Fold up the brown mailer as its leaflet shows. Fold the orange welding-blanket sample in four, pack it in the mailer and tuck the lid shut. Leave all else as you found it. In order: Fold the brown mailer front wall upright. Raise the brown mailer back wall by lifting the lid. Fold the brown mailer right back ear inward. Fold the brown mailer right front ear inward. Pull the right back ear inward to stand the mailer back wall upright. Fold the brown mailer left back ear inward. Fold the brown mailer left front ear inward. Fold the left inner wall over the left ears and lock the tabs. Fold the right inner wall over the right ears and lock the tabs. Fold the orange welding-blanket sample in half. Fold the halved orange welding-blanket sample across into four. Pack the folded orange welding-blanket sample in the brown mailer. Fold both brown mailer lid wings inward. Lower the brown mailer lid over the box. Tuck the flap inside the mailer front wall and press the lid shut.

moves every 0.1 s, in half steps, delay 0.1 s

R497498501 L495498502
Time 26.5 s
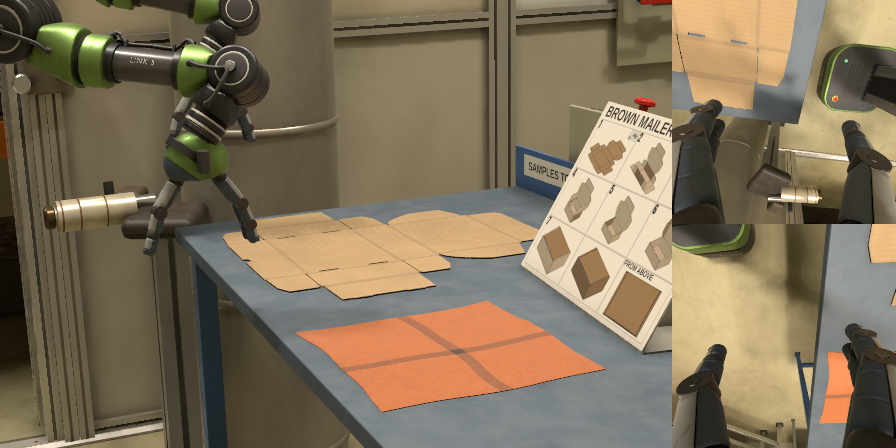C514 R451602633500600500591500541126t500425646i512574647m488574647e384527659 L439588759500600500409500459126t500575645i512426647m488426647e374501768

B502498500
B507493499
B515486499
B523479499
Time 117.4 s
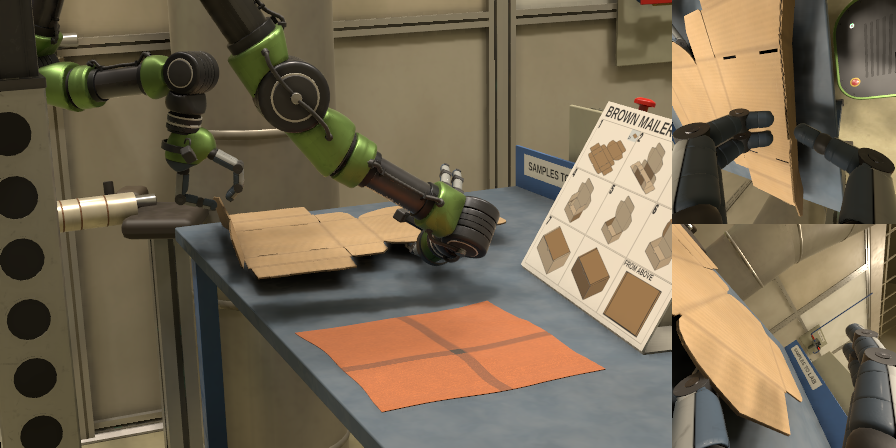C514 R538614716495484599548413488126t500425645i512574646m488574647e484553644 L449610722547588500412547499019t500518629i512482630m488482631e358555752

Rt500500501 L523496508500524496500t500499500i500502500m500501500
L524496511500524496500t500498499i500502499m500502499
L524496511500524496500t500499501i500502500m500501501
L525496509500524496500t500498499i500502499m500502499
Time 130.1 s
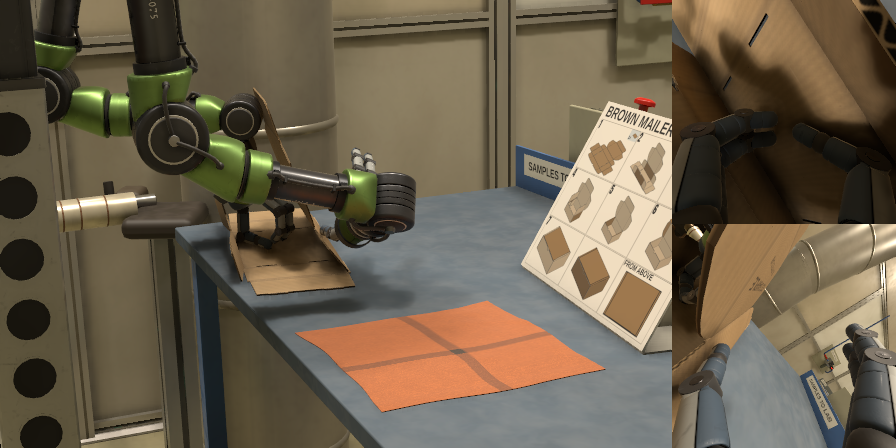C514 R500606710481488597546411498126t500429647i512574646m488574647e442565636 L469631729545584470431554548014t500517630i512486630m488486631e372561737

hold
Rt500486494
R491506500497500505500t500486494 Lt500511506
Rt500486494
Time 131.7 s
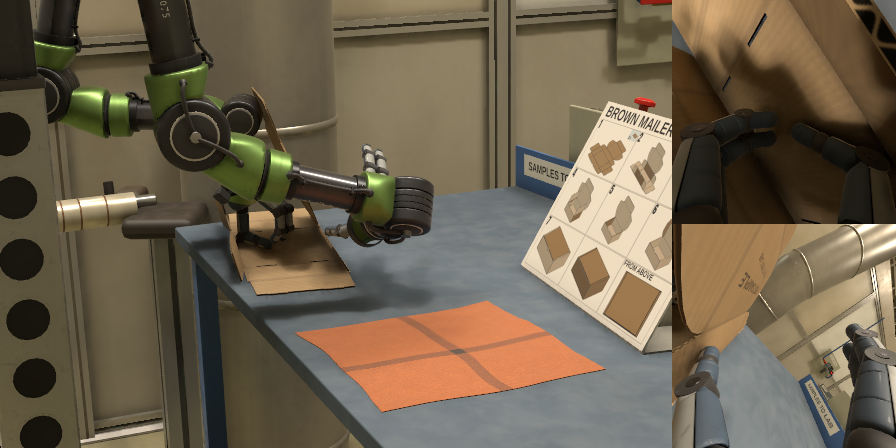C514 R505604711477481596550414495126t500417642i512574646m488574647e449564637 L469632729545584469431554548013t500516630i512486630m488486631e371561737

R541508463512502500500t500501500
R535512444512506495500t500502500
R529516431513508489500t500503501
R525518429511508483500t500503502 L500510500t500511506
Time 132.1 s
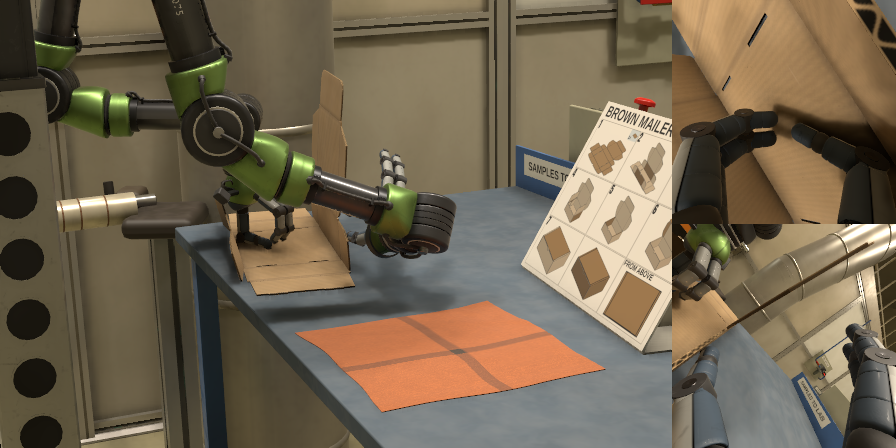C514 R512606704478475594549414488126t500419642i512574646m488574647e458563638 L469632729545584469431554547013t500516630i512486630m488486631e371561737

R519518437512508482500t500503502
R515518449511508481500t500504502
R509516464508508482500t500504502 L498510499t500510506
R506512476507506483500
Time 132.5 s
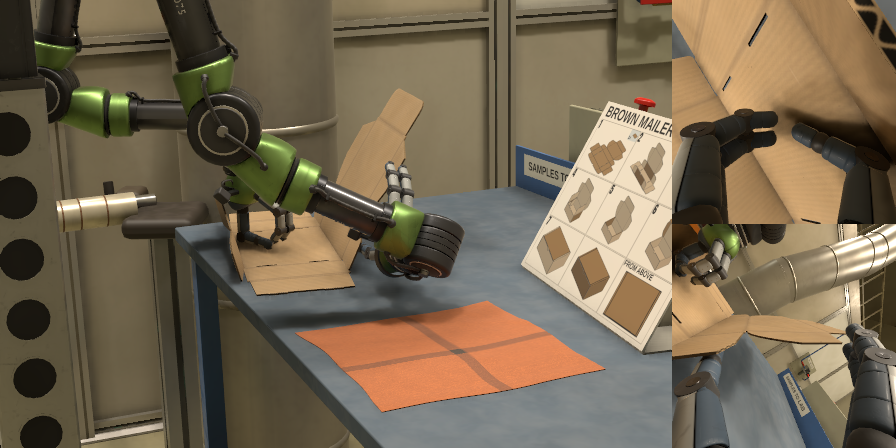C514 R516609693480470593539410479126t500423645i512574646m488574647e462562636 L469631729545584469431554547013t500516630i512486630m488486631e371561737

R502506488503504490500 L498510499
hold
hold
hold
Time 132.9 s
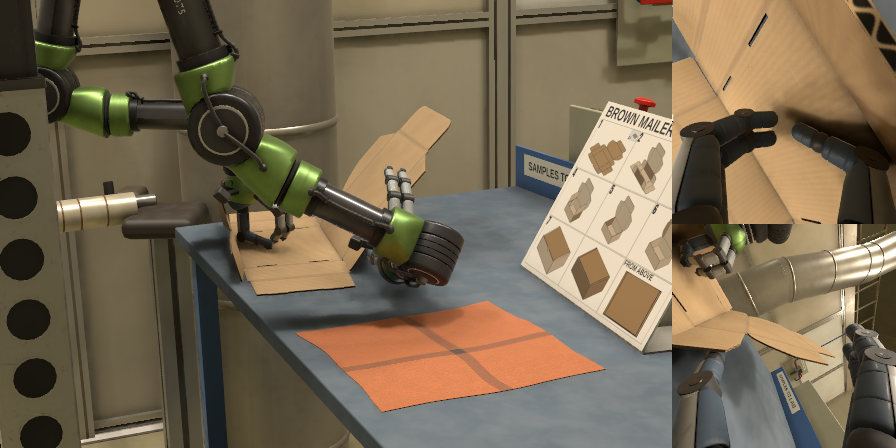C514 R516610690480469593533408477126t500425646i512574646m488574647e462562635 L469631729545584469431554547013t500516630i512486630m488486631e371561737

hold
Lt500509504
R501502503
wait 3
Lt500509504
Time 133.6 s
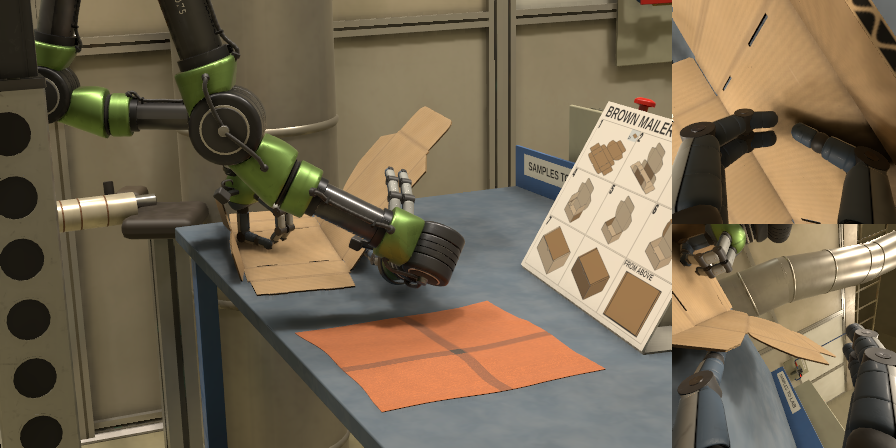C514 R517610691480469593533408477126t500425646i512574646m488574647e463562635 L469631729545584469431554548013t500516630i512486630m488486631e371561737

hold
hold
Lt500508504
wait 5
R497498501
R493498501499500497500
R488496500497500494500
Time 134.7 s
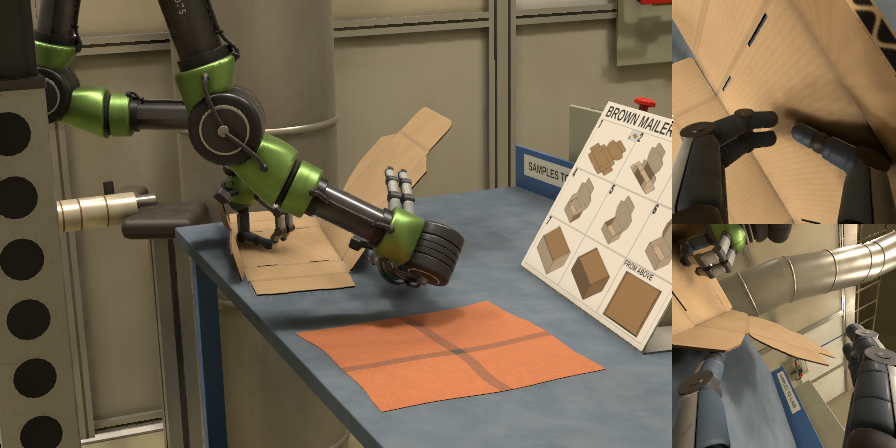C514 R516610691480469593533408477126t500425646i512574646m488574647e462562635 L469632729545584469431554547013t500516630i512486630m488486631e371561737

R483496502493500487500
R478492502493500484500
R472490501492500486500
R468486501492502489500
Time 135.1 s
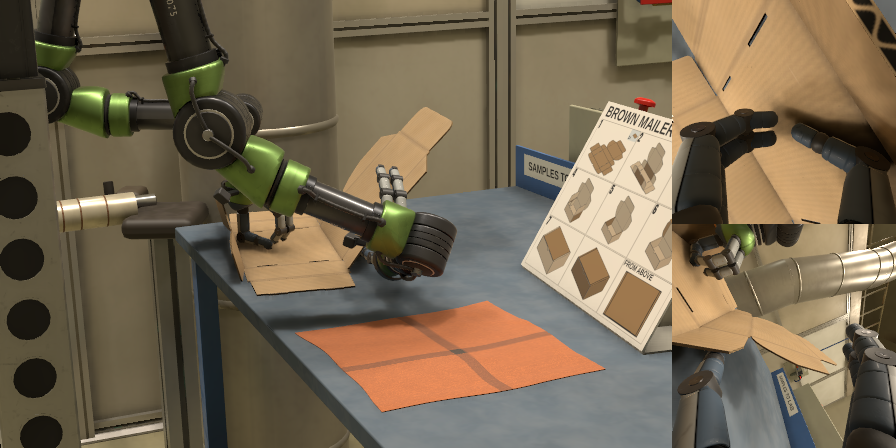C514 R514609691478474594526406480126t500425646i512574646m488574647e457563635 L469632729545584469431554547013t500516630i512486630m488486631e371561737

R462484499495504493500
R456484501499506497500
R451482505500506500500t500500499
R453482511502506501500 Lt500507504
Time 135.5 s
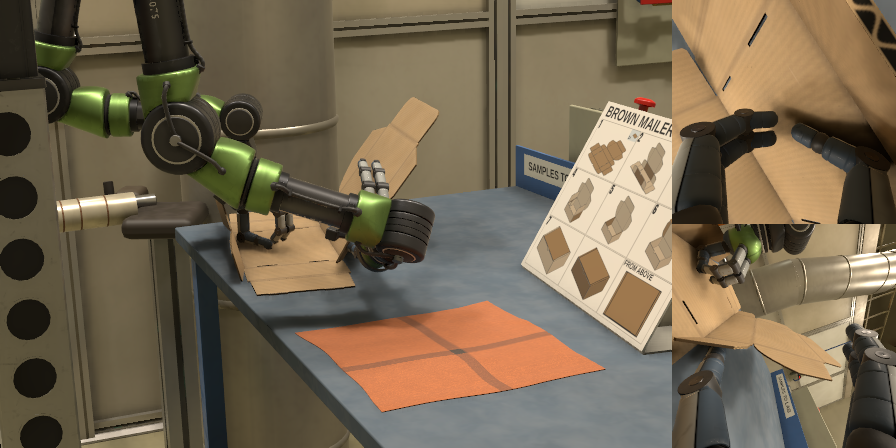C514 R507607691480478595522404482126t500425646i512574646m488574647e446564635 L469632729545584469431554547013t500516630i512486630m488486631e371561737

R456482517502508501500
R461482524502508501500
R467482532500508500500
R473484537500508500500t500500501
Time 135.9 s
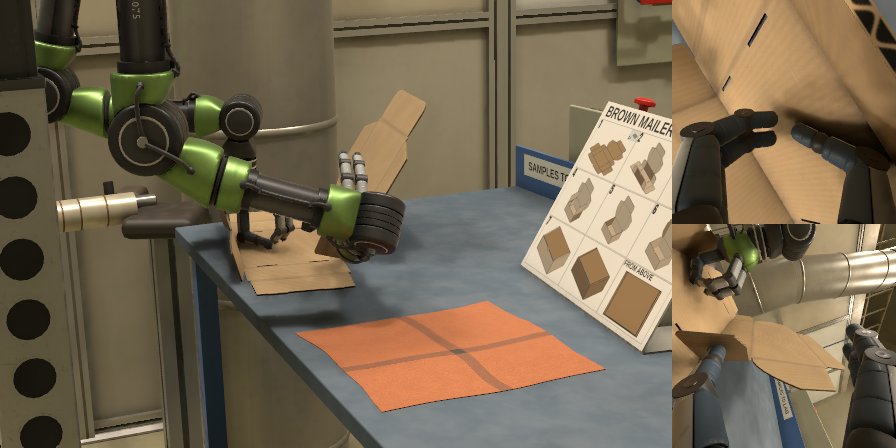C514 R500604694484478596521404481126t500424645i512574646m488574647e435565635 L469632729545584469431554547013t500516630i512486630m488486631e371561737

R477486542
R482490545502506501500t500501501
R487494548
R492500548t500502501
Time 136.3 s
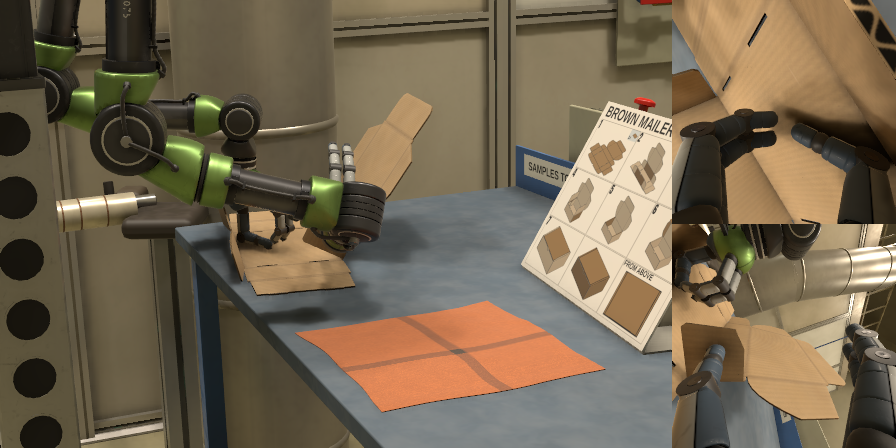C514 R496601702488478597520404480126t500424645i512574646m488574647e428564634 L469632729545584469431554548013t500516630i512486630m488486631e371561737

R497504546
R504508543
R506508535
R507506524
